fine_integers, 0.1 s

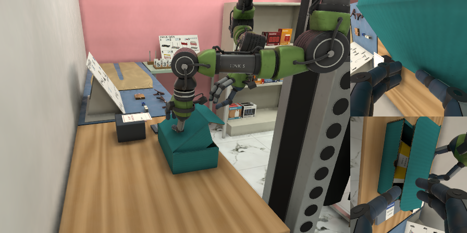R 274 -21 172, 74 19 -64, 57 31 76, 23, tips 0 -21 145, 12 19 146, -12 20 146. L 445 17 130, 9 -66 -74, -10 74 -67, 21, tips 0 20 145, 12 -19 147, -12 -18 146. Base. Camera 610 748 464, -21 -90 -39, -97 23 0
27436,-2102,17206,13312,20225,8407,2340,0,-2094,14520,1151,1931,14603,-1152,1979,14635,44549,1743,12971,-1888,28867,-11036,2115,0,1957,14547,1151,-1904,14653,-1151,-1831,14611,0,0,0

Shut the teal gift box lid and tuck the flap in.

28297,760,17187,15113,19887,8673,2313,0,-2078,14507,1152,1935,14597,-1152,1919,14654,44550,1770,12918,-1897,28868,-11050,2432,0,2257,14597,1151,-1854,14667,-1152,-1841,14568,-3,7,3
